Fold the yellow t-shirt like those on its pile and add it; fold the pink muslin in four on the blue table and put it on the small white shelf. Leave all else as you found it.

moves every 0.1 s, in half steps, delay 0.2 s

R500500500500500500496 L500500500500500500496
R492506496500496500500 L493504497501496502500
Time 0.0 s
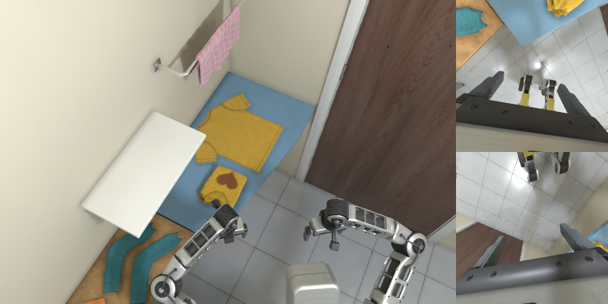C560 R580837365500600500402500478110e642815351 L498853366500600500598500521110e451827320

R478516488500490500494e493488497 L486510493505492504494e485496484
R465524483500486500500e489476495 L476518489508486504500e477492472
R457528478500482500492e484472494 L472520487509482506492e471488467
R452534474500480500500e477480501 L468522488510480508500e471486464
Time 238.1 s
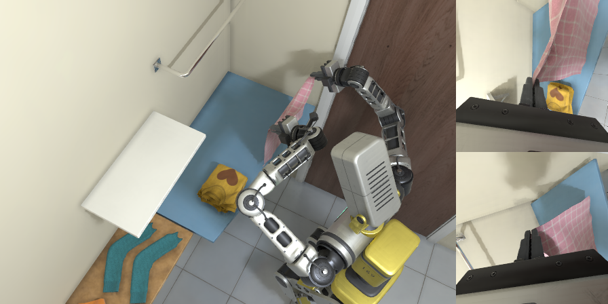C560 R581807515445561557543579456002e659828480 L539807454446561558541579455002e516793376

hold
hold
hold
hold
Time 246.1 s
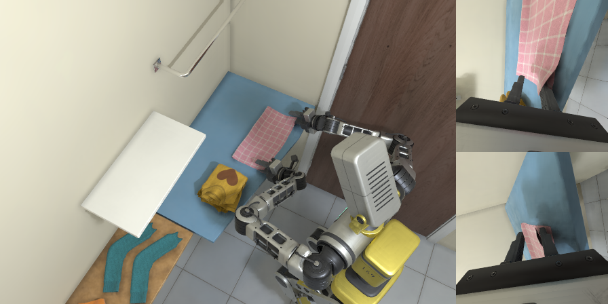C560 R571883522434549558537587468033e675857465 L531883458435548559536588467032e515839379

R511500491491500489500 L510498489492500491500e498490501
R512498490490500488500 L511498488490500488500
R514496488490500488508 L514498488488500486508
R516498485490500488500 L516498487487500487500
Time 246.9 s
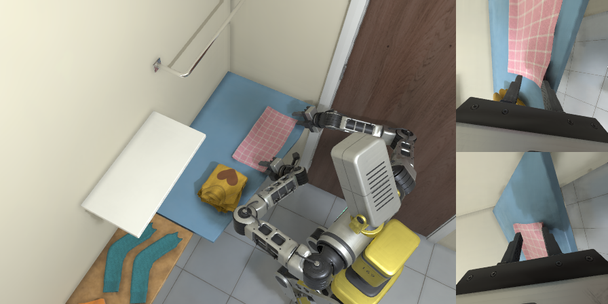C560 R576882518442564551548577458041e676850468 L536882454443564551547577457040e514836378

R511476491487500487500 L509476492488500489500
R507470493490500488500 L507472493491500489500
R506470494491500489500 L506470494491500489500
R505472497492500491500 L505470497492500491500
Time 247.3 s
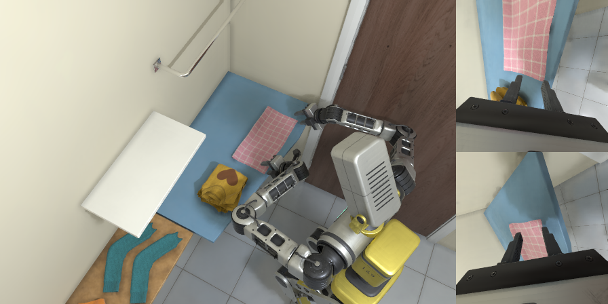C560 R578879516449574544555568451041e674847470 L538878452450574545554567450040e513834378

R503476498493500493500 L503474498493500493500
R499484498 L502486499
hold
L500500500
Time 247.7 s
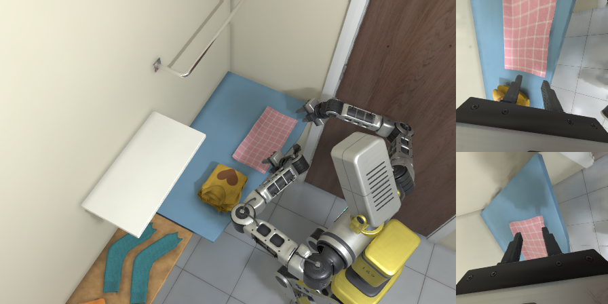C560 R580872514455580539560560447041e671845473 L539872451455580540559560446040e513831378

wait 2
R499500498 L499500498500498500500 B501500498
R496500498500498500500 L497500495 B502500495
R493500497 L496500493 B502500492
R491500494500498500500 L496502491500498500500 B502500489
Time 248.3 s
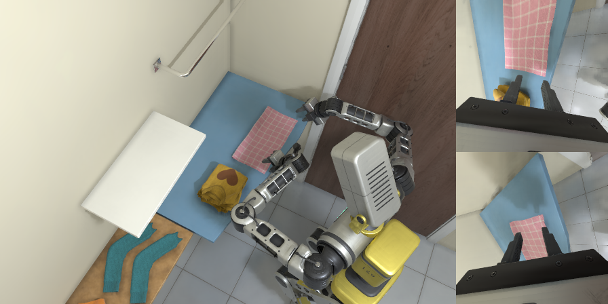C560 R580871514456581539561559447041e671845473 L540871451456581540560559445040e512831378

R489500490500498500500 L494500487500496500500 B503500485
R483500489500496500500 L492500484500496500500 B504500482
R478500488500494500500 L490500481500494500500 B504500481
R472500487500494500500 L487500477500494500500 B504500479
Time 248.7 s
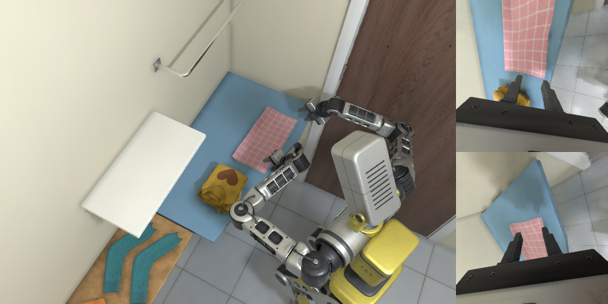C560 R582871515456581539560559446041e672845472 L541871452457581540559559445040e511831381

R468500485500494500500 L484500475500494500500 B504500478
R466502484500492500500 L481502474500492500500e485496484 B505500477
R463500484500492500500 L480502473500492500500 B505500478
R461500485500492500500 L480500473500492500500 B504500478
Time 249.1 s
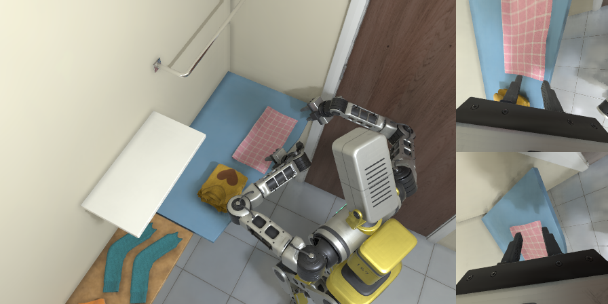C560 R585871515457581540559559444041e674847471 L542871453458581541558559444040e509832386

R461500485500492500500 L480500473500490500500 B504500480
R462500486500492500500 L481500474500492500500 B504500481
R462500486500492500500 L479500475499492498500 B504500483
R465500487500492500500 L480500477497492499500 B503500486
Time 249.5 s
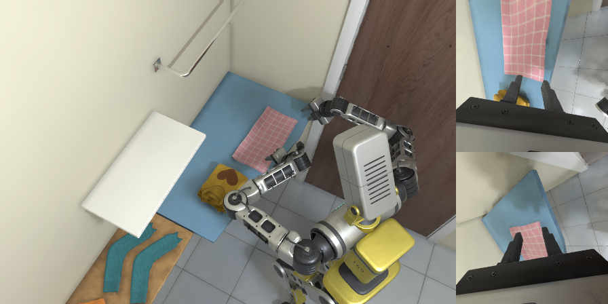C560 R585871515457581540559559444041e673849470 L543871453458581542558559444040e506832391

R469498489500494500500 L484500479498494501500 B502500489
R473500491500494500500 L486500485500494500500 B501500492
R477500494 L488500489 B501500495
R483500497500496500500 L489500490500496500500
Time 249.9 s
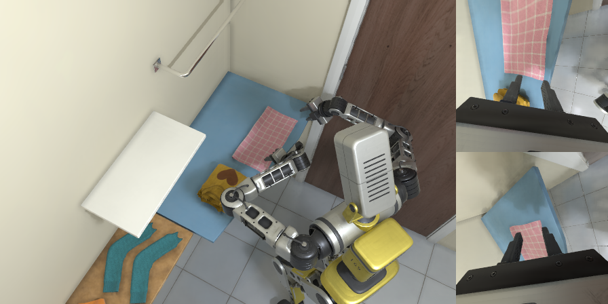C560 R584871515457581540559558445041e671850470 L542871453458581540558559444040e504832393

R486500497 L490500492
R486500497500498500500 L491500494
hold
hold
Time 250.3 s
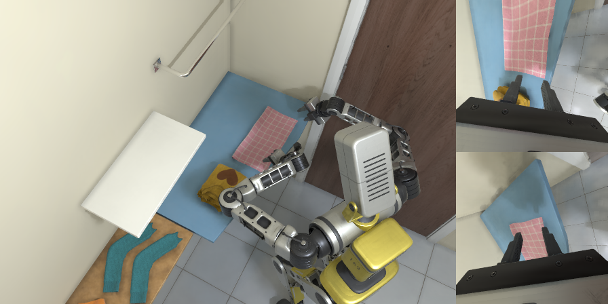C560 R581871515456581539560558446041e669850470 L540871452457581540559559445040e502832392

hold
R493500490497504499500 L490500507497504499500
R486500478494510502500 L479500511494510499500
R481500472492512503500 L472500516494514499500
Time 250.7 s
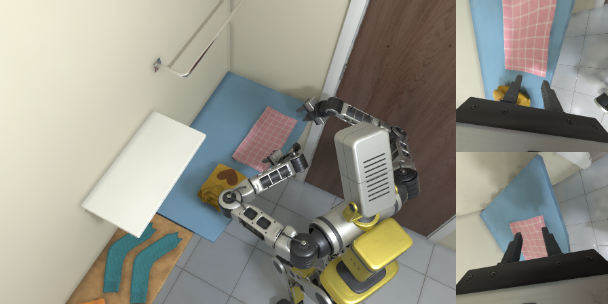C560 R580871515456581539561558446041e668850470 L539871451457581540560559445040e502832392

R480500470491514501500 L470500517492516498500
R478500467491516501500 L469500518492516498500
R475500466491518501500 L465500520490516499500
R476500463488518500500 L465500520490520499500
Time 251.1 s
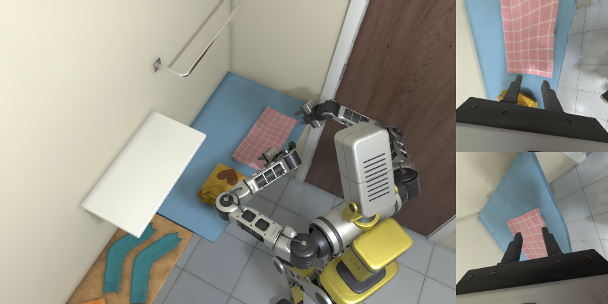C560 R577871510458582538556556440041e664852470 L535871454460583540555556438040e499831388

R474500460487518502500 L465500520489522498500
R471502459487520502500 L464500521489522498500
R470502458487522502500 L465500523489522498500
R470502458487522502500 L465500523489522498500
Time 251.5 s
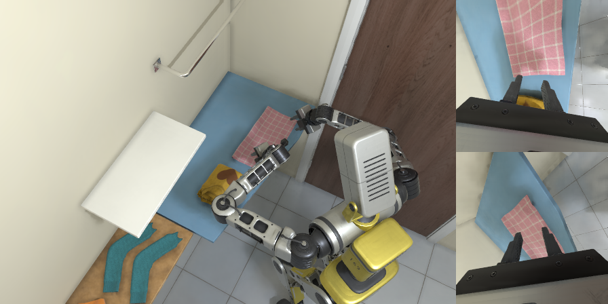C560 R571871501463585536546551427041e657853471 L527871458468587538545549426040e496829385

R469500456487524502500 L465500520486524497500
R468500454484524501500 L467500519486526497500
R466500455484524501500 L469500518486526497500
R466502455485524503500 L472502519487526499500
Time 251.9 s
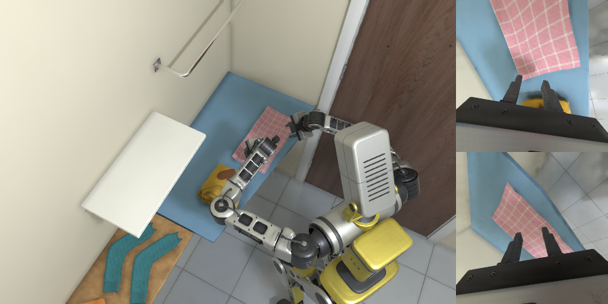C560 R565872493467588534534545417041e647855470 L520871463474590535535543416040e495827383

R466502455485526503500 L475502516487528499500
R466502455485526503500e455498489 L478500514486528497500
R467500457485524503500e462486496 L480500513486526497500
R468500459484524501500e466482499 L484500513486526497500
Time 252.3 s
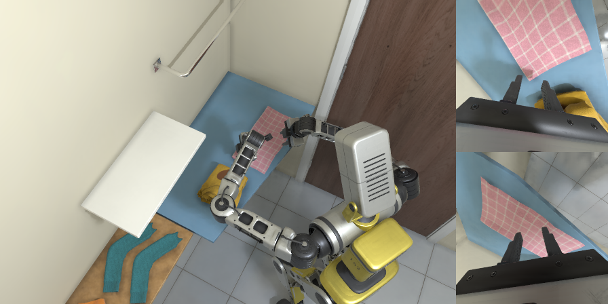C560 R557872482472592529515534407041e636857467 L513872467483594529515532406040e495826384

R468500459482524502504e466482499 L487500509487526499504
R466500460485524503500e467482498 L490500507487526499500
R469500463485524503500e469482496 L492502505487524499500
R470500465485522503500e472480497 L496502505486524497500
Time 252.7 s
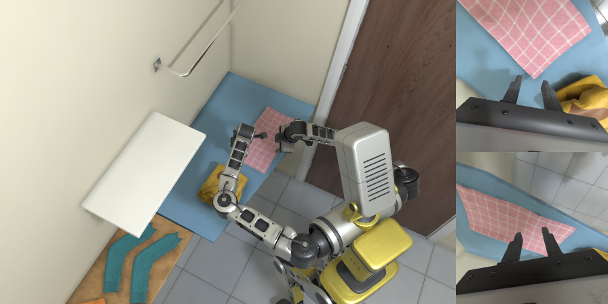C560 R550872473475594523496522403045e628853466 L510872470490597522497522402042e497825388

R473502465487522502500e475480498 L498502504487524499500
R475504469491522501500e476480497 L501504502490524499500
R474508472494522502500e478484495 L500508500496522501500
R476518475497522502500e479496490 L501518502497520502500
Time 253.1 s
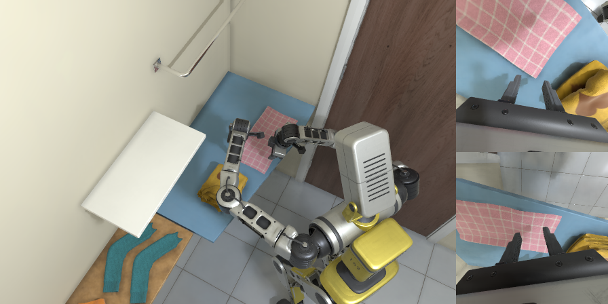C560 R544872466477596517479512403045e621849465 L508872471495599513479512403044e501823392

R479524478497520502500 L501524502497520502500
R481526482497518502500 L504526502498520501500
R482524483498516501500 L501528502498518501500
R482524483498514501500 L501526502497516499500
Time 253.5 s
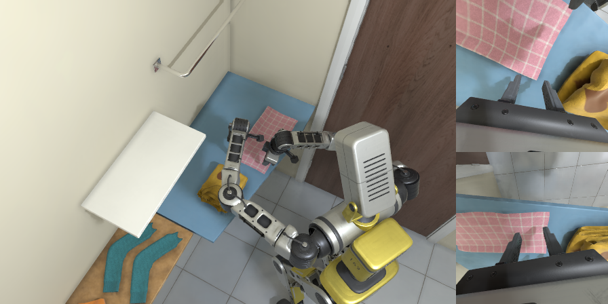C560 R539875460479596517464509407045e617848463 L509875471496599510464508407044e502824394

R485520488498514501500 L503522501497512499500
R493512493 L503514501500508500500
hold
hold
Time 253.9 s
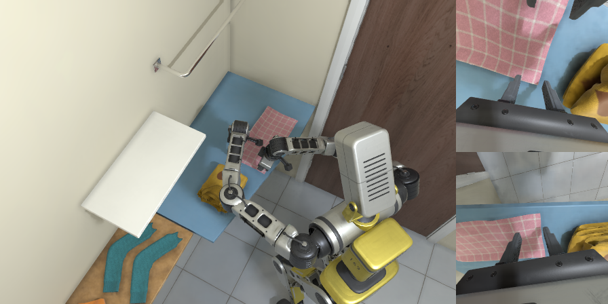C560 R535880457480596518453507412045e613850460 L509881471497600509453507412044e503827394

R500500500
hold
hold
hold
R499500498 L502498499
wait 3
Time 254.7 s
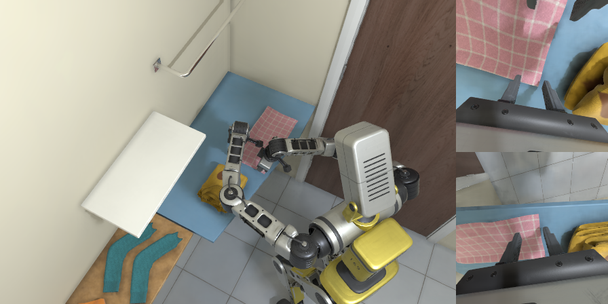C560 R535881456480596518452507412045e613851459 L509881471497600510452507413044e503827394

R500506500 L500506500
R500512500 L500514500
R500518500 L500520500
R498520501 L500520500
R498522501 L500522500
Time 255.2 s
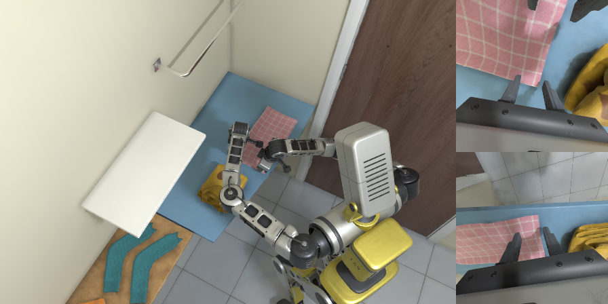C560 R535882456481596518452507412045e613851459 L509882471497599510452507413044e503828394

R498522501 L500522500
R500520500 L500520500
R499516498 L500514500
L500508500
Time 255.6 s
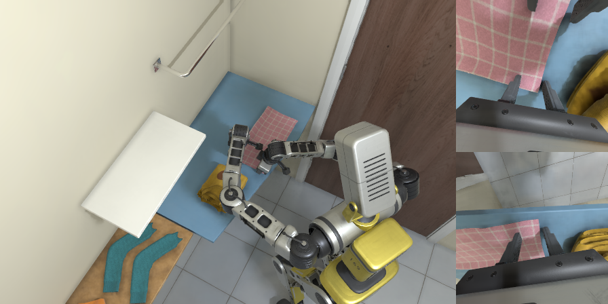C560 R534886456481596518452507412045e613853458 L509886471497600510452507413044e503830394

hold
hold
R500504500507500496500 L500506500508500495500
R498502501512500492500 L500504500515500490500
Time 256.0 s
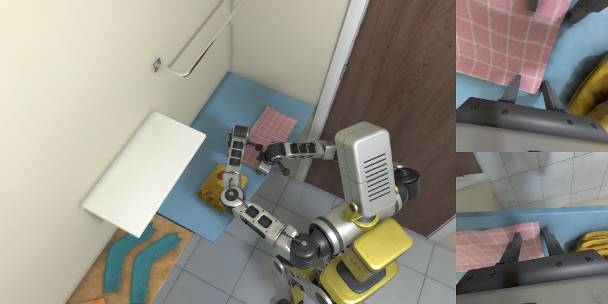C560 R534888456480596518452507412044e614854458 L509888471497600509452507413044e503831394

R498504501510500493500 L500504500512500492500
R499506503505500497494 L501508502505500497495
R502506506503500498500 L503508505505500497500
R504506509505502497495 L505508508508500495494
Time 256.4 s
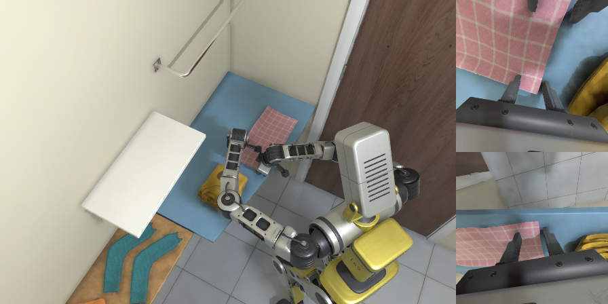C560 R534887456483596524453513413044e612853458 L509887471501599516452514413043e501832391

R505506511507502496500 L505508511508500495500e495502492
R506506513508500495494 L505508511508500495490
R507508514508500495500 L507510514509500496490
R505506516508502495490 L507508510509500496496
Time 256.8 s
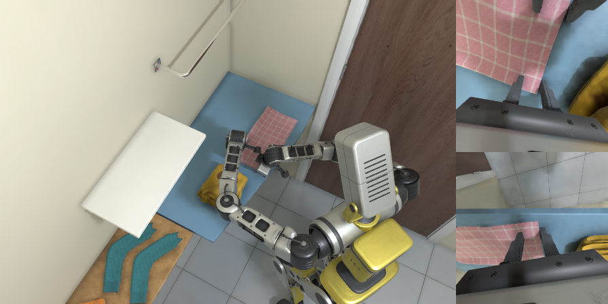C560 R534887456484595526453516413034e611852457 L509887471503598519453518414034e500832389

R505508516508502495490 L509510513507500496497
R503506512507500496497 L508510512503500498493
R506508513505500497500 L508512512502500499493
R507508514503502498490 L507512514503500498488
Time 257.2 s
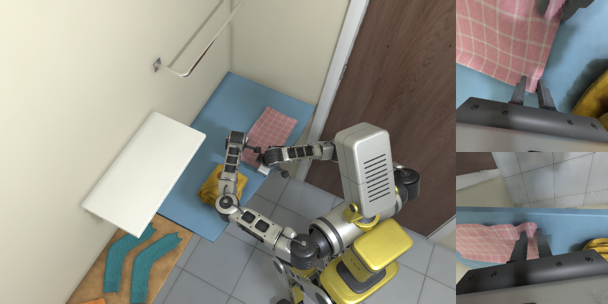C560 R535887458487594531454522414019e611851457 L510887473505597523454523414023e499832388

R506510513 L504512509
R505508511502502499497 L503512508502500499494
L504512507500500500494
hold
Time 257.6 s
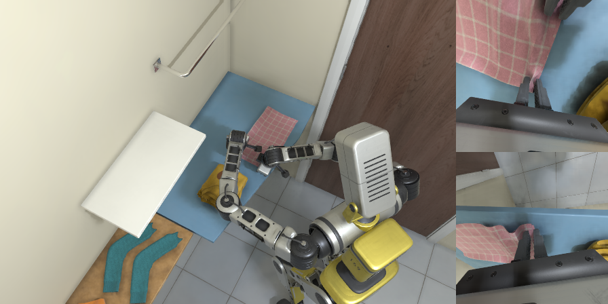C560 R536888459488594532454524415002e611851458 L511888475505597525454524415003e500833390

hold
hold
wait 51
R501494504502500499512 L500508500
R499484503499500498520 L500506500
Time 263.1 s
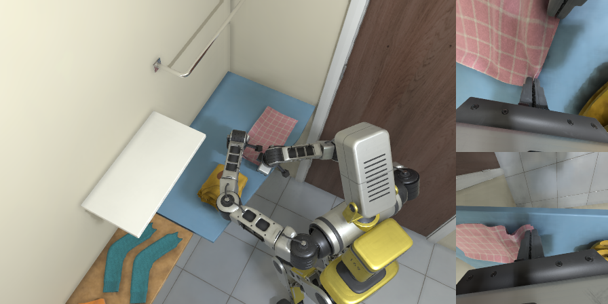C560 R536888460488594533453524415002e612851458 L512888475505597525454525415003e500833390

R496480498494500499500 L500504500
R498480497491500501507
R500482500487500502500 L500502500
R501484502484500501505
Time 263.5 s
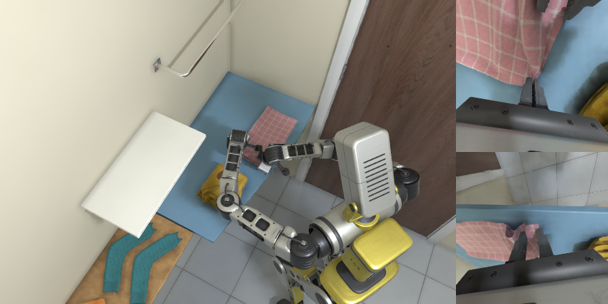C560 R536886460489594532453524415022e611850458 L512888475505597525454524415003e500833390

R501490504484502501500
R502494506486502500504
R504498509488500500500
R504498509491500501500
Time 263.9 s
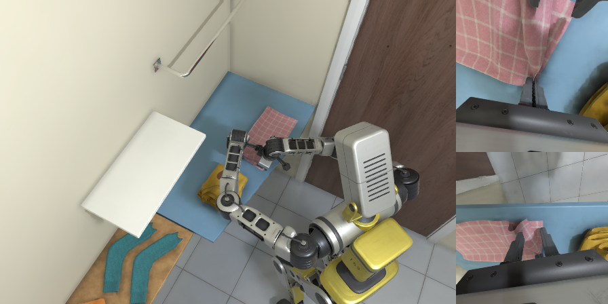C560 R536882460488597521453513413034e611849459 L512888475505597525454524415003e500833390

hold
R500500500497500499500
R500502500
hold
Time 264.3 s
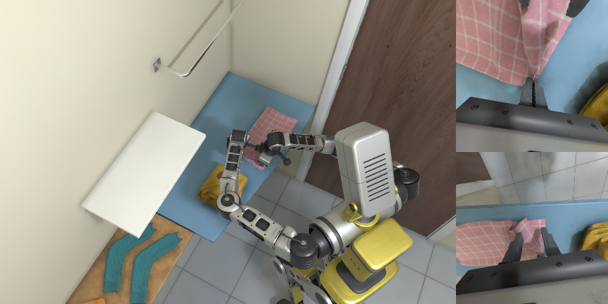C560 R537881462488598515452507412038e612849460 L512888475505597525454524415003e500833390

hold
hold
R497500495
R495500492
R492498488
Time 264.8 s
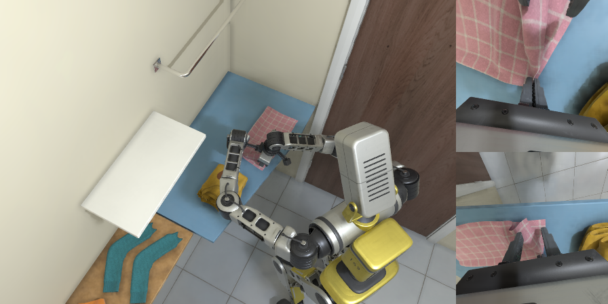C560 R537881462488598514453507412038e612849460 L512888475505597525454524415003e500833390

R492494488
R495490489
R496488491
R496488493
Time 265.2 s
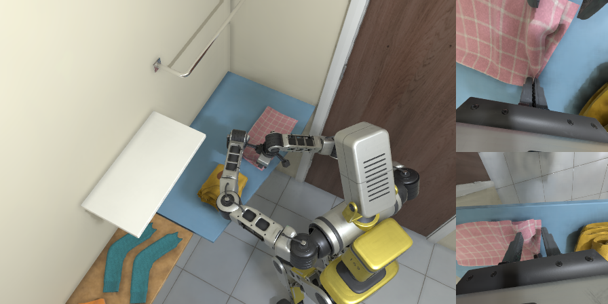C560 R536881460488598514453507412038e611849459 L512888475505597525454524415003e500833390

R497490495
R498494497
hold
hold
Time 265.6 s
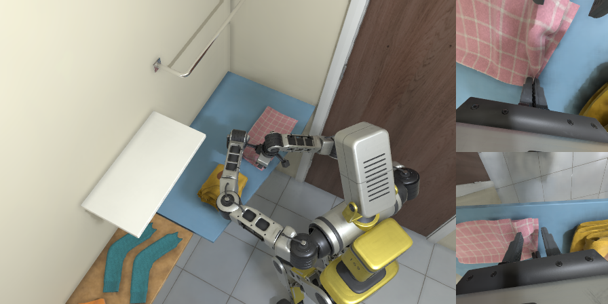C560 R535878458488598514453507412038e609848458 L512888475505597525454524415003e500833390

hold
R501504504502500499505
R501508509503500498500
R500510512502502496500
R499512510504502495500
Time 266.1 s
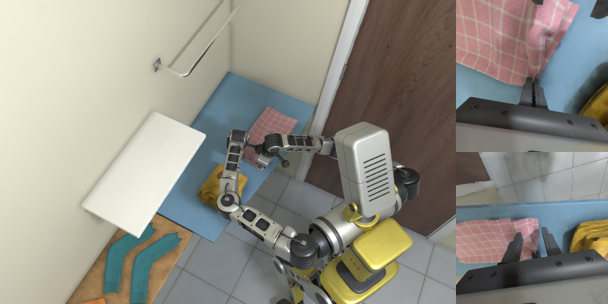C560 R535879458489598515453508412043e609848458 L512888475505597525454524415003e500833390

R498516508504500495500
R499518506504500495500
R499518503504500495500
R499518498502500496500
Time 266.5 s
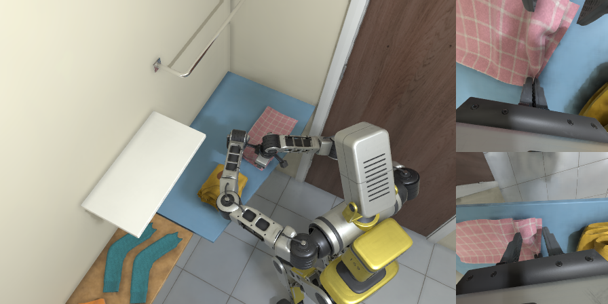C560 R535881460492598517452512413043e608847458 L512888475505597525454524415003e500833390

R497518495e496500498
R495520492
R495518492
R496518493
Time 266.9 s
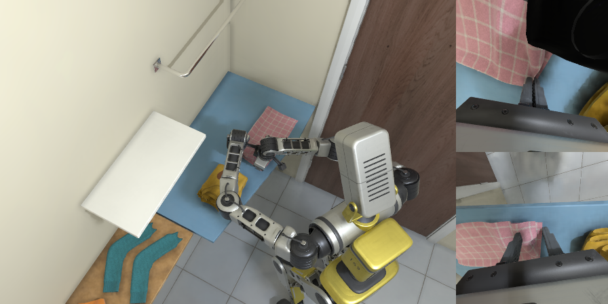C560 R535885460494598519452514413043e607848457 L512888475505597525454524415003e500833390

R497514495
R498512497
R498512497 L499504498500500500495
hold
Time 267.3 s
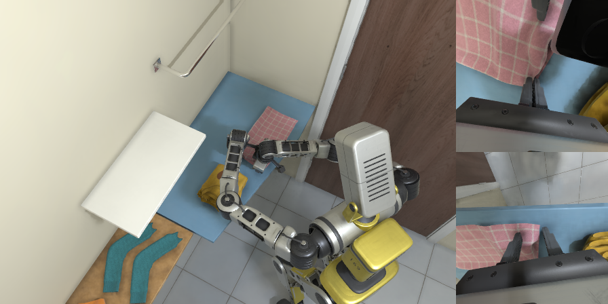C560 R534888459494598519452514413042e607849456 L512888475505597525454524415003e500833390

hold
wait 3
R499512498496500501500
R499510498492500503500
R499510498490500507500
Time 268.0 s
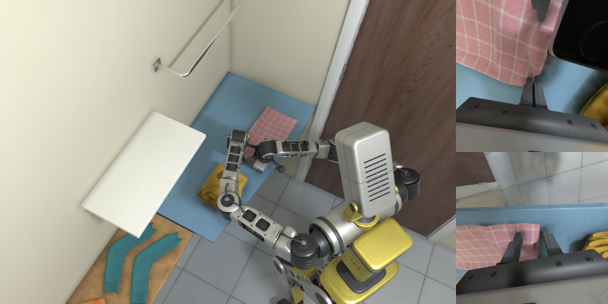C560 R534888458494598519452514413042e607849456 L512888475505597525454525415002e500833390

R499508498490500507500
hold
hold
hold
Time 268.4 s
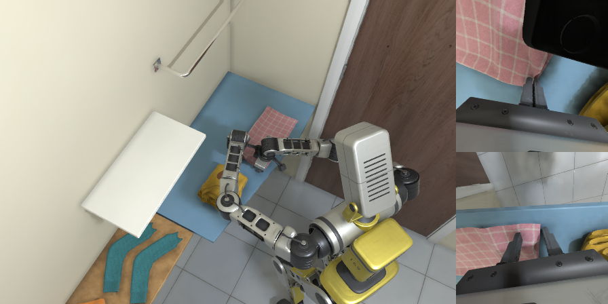C560 R534888459490599512452506412042e609850457 L512888475505597525454525415002e500833390

hold
R501504502500500500495
R504504507500500500489
R505504508
R507504510501500497493
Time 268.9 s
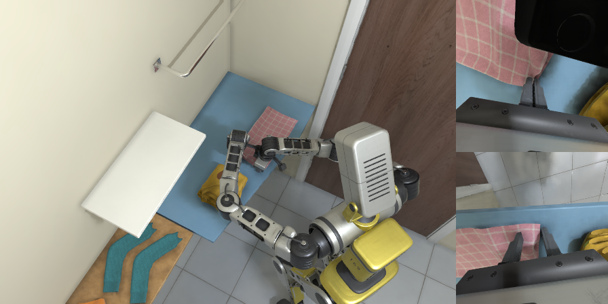C560 R534888459490599511452505412032e609850457 L512888475505597525454525415002e500833390

R505504508
R504504509502500499495
R504502509
R503502508503500498494
